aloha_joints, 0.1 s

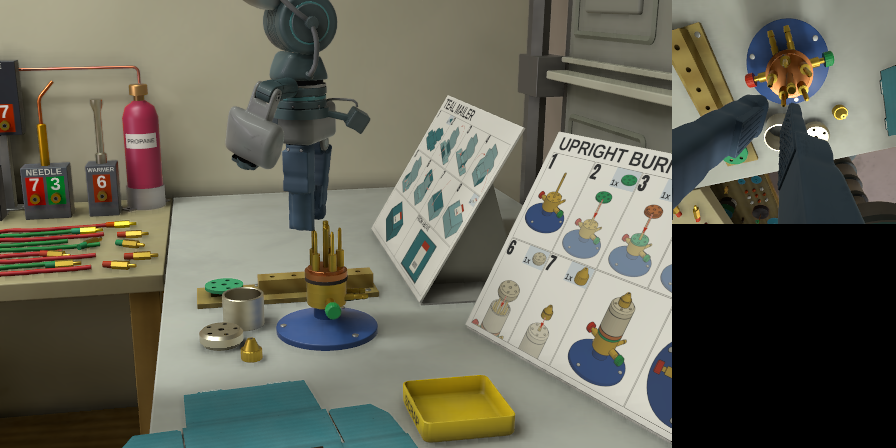R joints 11 43 93 0 43 -136, 615 -114 150, 0 0 -100, -82 -57 0, 16. Torso joints 229. Base. Camera 97 -1012 427, 52 82 -26, 84 -54 -1
[0.193, 0.751, 1.630, 0.003, 0.758, -2.375, 0.18, 0.229, 0.000, 0.000, 0.000]

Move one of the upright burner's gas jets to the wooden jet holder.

[0.192, 0.786, 1.635, 0.000, 0.714, -2.376, 0.18, 0.229, 0.000, 0.000, 0.000]
